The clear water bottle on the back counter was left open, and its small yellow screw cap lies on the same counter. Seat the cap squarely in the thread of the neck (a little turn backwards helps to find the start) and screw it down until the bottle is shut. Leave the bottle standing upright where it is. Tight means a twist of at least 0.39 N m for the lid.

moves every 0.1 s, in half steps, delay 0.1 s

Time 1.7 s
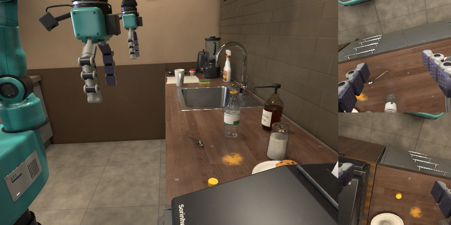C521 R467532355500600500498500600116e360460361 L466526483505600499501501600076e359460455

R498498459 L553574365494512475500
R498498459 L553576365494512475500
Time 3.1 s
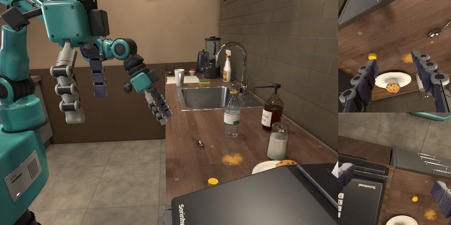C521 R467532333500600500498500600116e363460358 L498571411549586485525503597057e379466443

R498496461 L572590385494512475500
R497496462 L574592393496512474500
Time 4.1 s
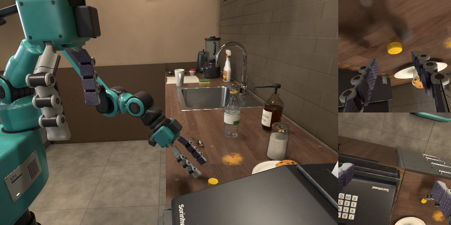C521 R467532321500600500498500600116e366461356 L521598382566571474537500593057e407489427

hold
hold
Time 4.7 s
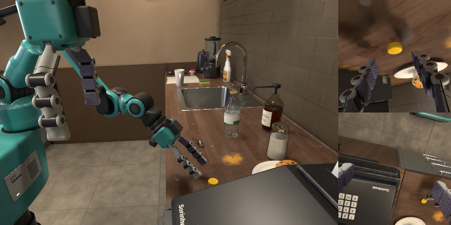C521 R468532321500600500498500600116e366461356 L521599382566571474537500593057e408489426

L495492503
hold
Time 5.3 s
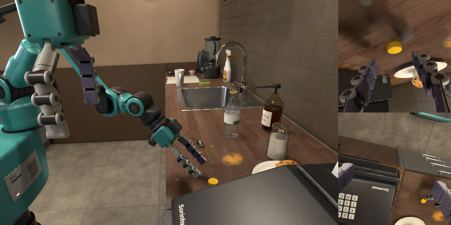C521 R467531321500600500498500600116e365461356 L521598382566571474537500593057e407488427

L517514494
L530528488
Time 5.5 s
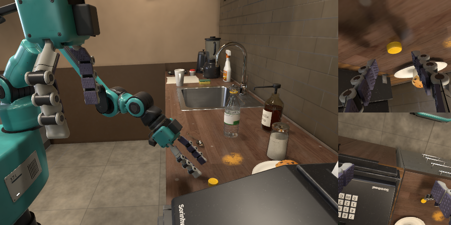C521 R467531321500600500498500600116e365461356 L521598382566571474537500593057e407489427

L540538486
L542540485
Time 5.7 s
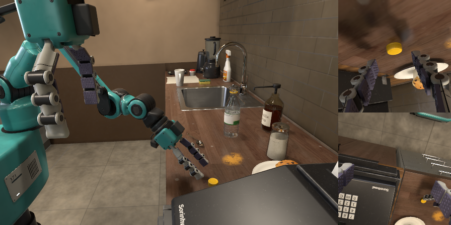C521 R467531321500600500498500600116e365461356 L523600381566571474537500593057e409491426

L536536487
L527526491
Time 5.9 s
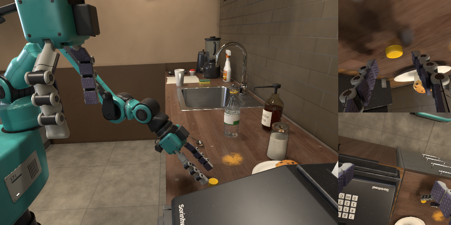C521 R467531321500600500498500600116e365461356 L526604379566571474537500593057e412495425

L517516494
L510508498
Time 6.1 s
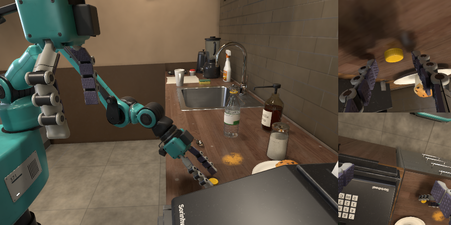C521 R467531321500600500498500600116e365461356 L529607378566571474537500593057e414498424

hold
hold
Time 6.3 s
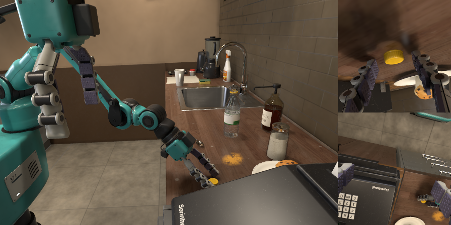C521 R467531321500600500498500600116e365461356 L530608378566571474537500593057e415500424

hold
hold
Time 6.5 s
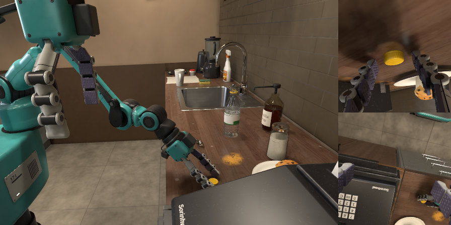C521 R467531321500600500498500600116e365461356 L531608378566571474537500593057e415500423

R497496503500500500484 L497496503500500500460
L497496503500500500460
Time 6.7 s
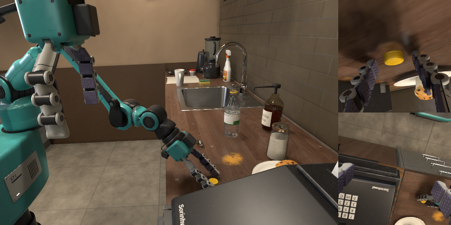C521 R467531321500600500498500600116e365461356 L531608378566571474537500593057e415500423

L497496503500500500460
hold
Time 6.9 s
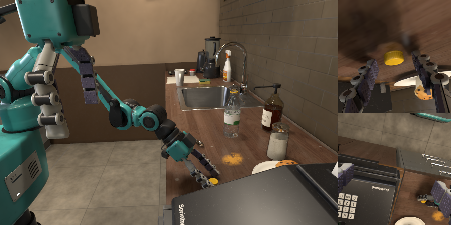C521 R467531321500600500498500600115e365461356 L531608378566571474537500593056e415500424

L498496500500500500460
hold
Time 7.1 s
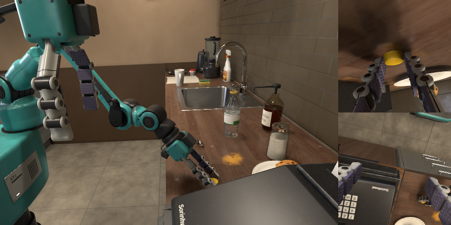C521 R467531321500600500498500600100e365461356 L530608378566571474537500593031e415500424

hold
hold
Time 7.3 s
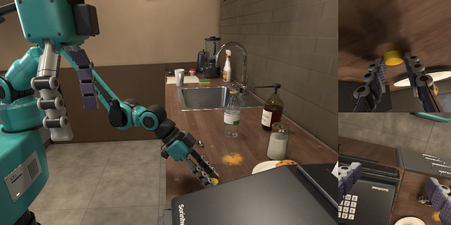C521 R467531321500600500498500600100e365461356 L530608378566571474537500593030e415500423

L499490502
L499476502500496500500
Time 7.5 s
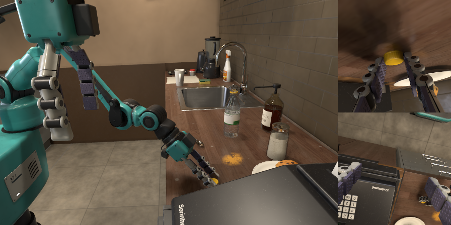C521 R467531321500600500498500600100e365461356 L530608378566571474537500593030e415500423

L500450506500492500500
L500416508500484500500
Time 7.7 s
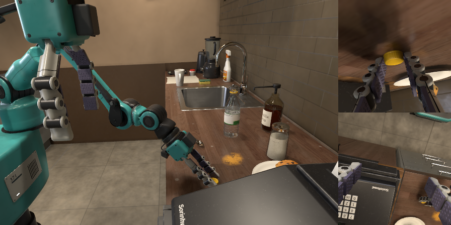C521 R467531321500600500498500600100e365461356 L531607378566571474536500593030e415499424

L504384517500478500500
L511358528500470498500
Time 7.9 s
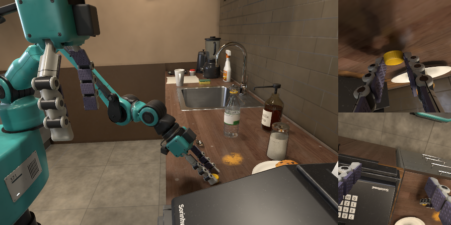C521 R467531321499600500498500600100e365461356 L531602378566571476533500594030e413496424

R502500510500498498500 L518344547500468498500
R512504524502498493500 L526340563500466498500
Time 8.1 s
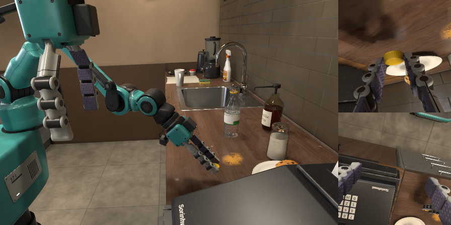C521 R467531321499600500498500600100e365461356 L531592380567572481527500596030e409491425

R532512554504494484500 L535346582500464498500
R555522589508490475500 L543354596500464498500
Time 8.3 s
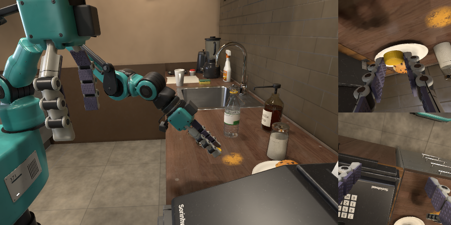C521 R468532322500600501498499600100e365461356 L533580384569572487518500598030e405486427

R575530619510486467500 L549368611501464496500
R586536637513482462500 L555382626501464496500
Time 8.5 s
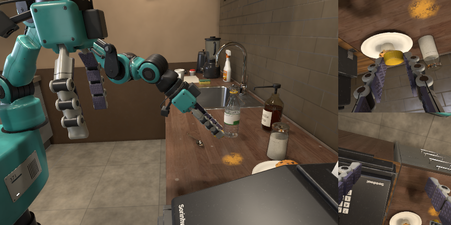C521 R471533327506600502496498600100e365460357 L536569390569572494509500600030e402482429

R590538644514482459500 L559400638501464496500
R591540646514482459500 L564416647500464498500
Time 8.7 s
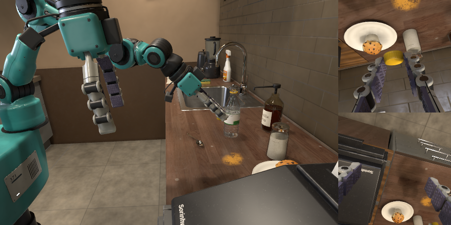C521 R478536338515599506491496600100e364460358 L540559399570571501499500600030e401480432

R590542646514482459500 L568434654500464498500
R590542646516482459500 L571450659500464498500
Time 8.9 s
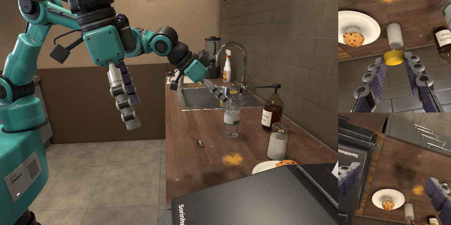C521 R485540349525596510486493599100e365460359 L545552410570571507490500599030e402480435

R593542648516482459500 L572468663501464498500
R591542646516482459500 L570484664501464498500
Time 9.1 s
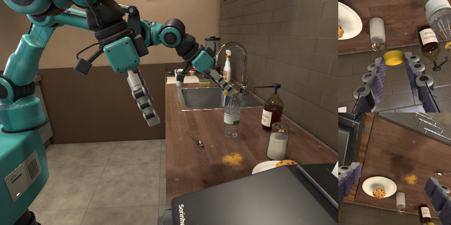C521 R492544360534593515480492598100e367461360 L551548422569571514480500598030e405482437

R592542646516480459500 L565498653501466498500
R590544644516480457500 L557510634501470498500
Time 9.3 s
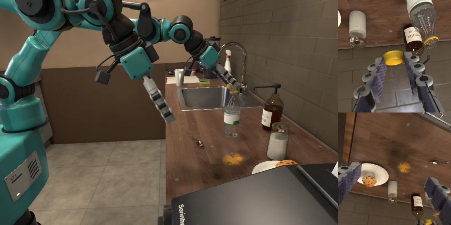C521 R500547371543588521474490596100e370462361 L557547435567571520471500596030e409486440

R591546642514482457500 L543514605501476498500
R590548642514482459500 L529514573502482500500
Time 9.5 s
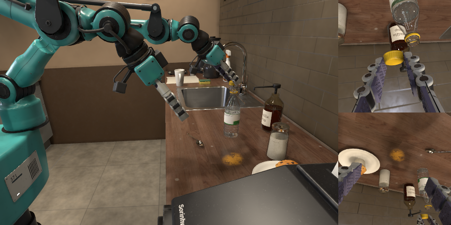C521 R507551382551582526468489594100e375463363 L562547446565571526463500593030e414491443

R589548641514482459500 L516510546
R589550641516482459500 L508504523500494500500
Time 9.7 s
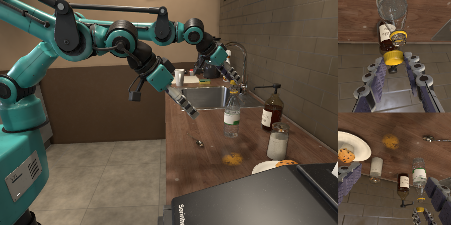C521 R515555393558575532463490592100e381465365 L565549453564571530458500591030e417495444

R590552638516482459500
R590556636514482459500
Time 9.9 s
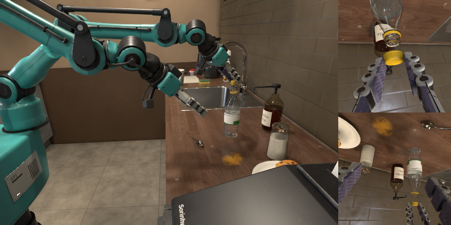C521 R522559405564567538457491590100e388469368 L566550455563571531456500590030e418497445

R591562634514482459500
R590568630514480459500
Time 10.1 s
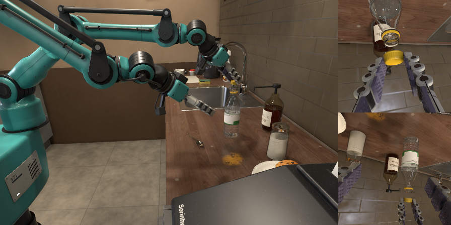C521 R529563415569558543452492587100e397474371 L566550456563571532455500589030e419497445

R586570621514482459500
R578572606514484464500
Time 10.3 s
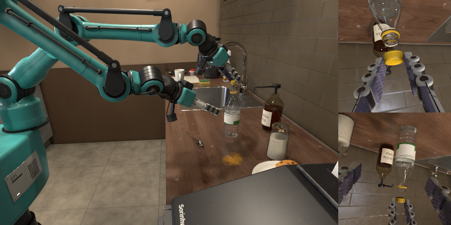C521 R536569426572549549447494584100e405482375 L566550456563571532455500589030e419497445

R564566583511486468500
R547554556509490477500
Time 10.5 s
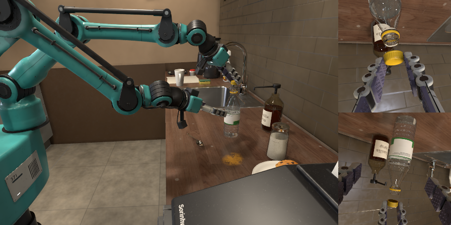C521 R543574435574539554442496581100e414491379 L566550456563571531455500589030e419497445

R529536532504494484500
R512520516
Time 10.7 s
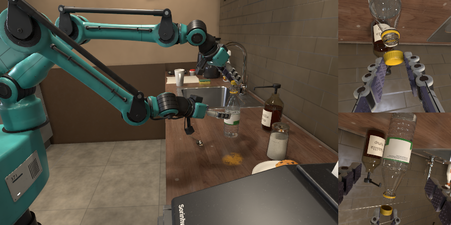C521 R548579441575532558439499580100e419499382 L566550456563571531455500589030e418497445

hold
R500500500
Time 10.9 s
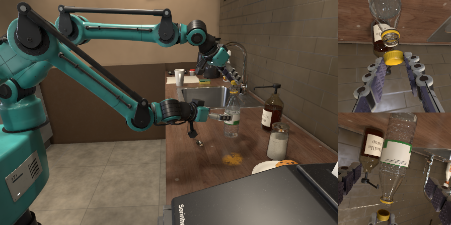C521 R549582442575530559438500579100e421503383 L566550456563571531455500589030e418497445

hold
hold
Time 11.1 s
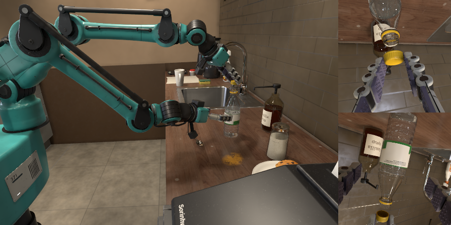C521 R549582443575529559438500579100e421504383 L566550456563571532455500589030e418497445

hold
hold
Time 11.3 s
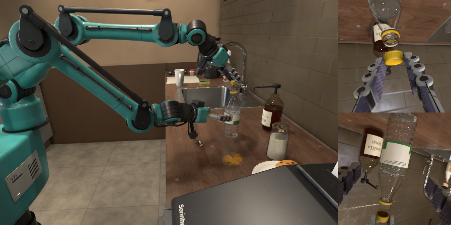C521 R549582443575529559438500579100e421504383 L566550456563571532455500589030e418497445

R499496496 L497496497
R499496494
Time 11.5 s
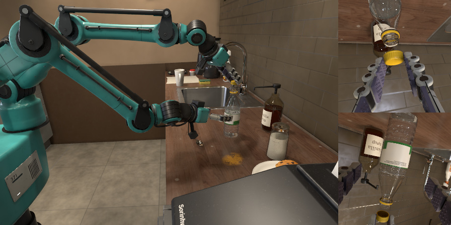C521 R549582443575529559438500579100e421504383 L566550456563571532455500589030e418497445

hold
L497496497
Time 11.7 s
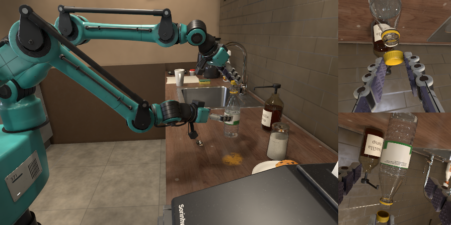C521 R550582442575529559438500579100e422504383 L566550456563571531455500589030e418497445

hold
hold
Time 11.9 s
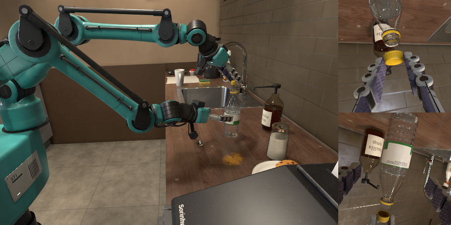C521 R550582442575529559438500579100e422504383 L566550456563571532455500589030e418497445

hold
R508500508
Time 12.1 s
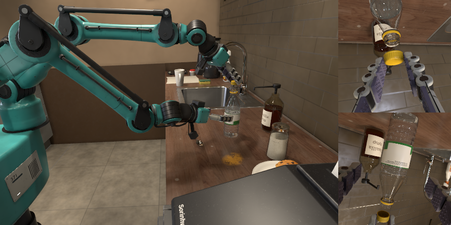C521 R550582442575529559438500579100e422504383 L566550456563571532455500589030e418497445

R521506519
R540512535
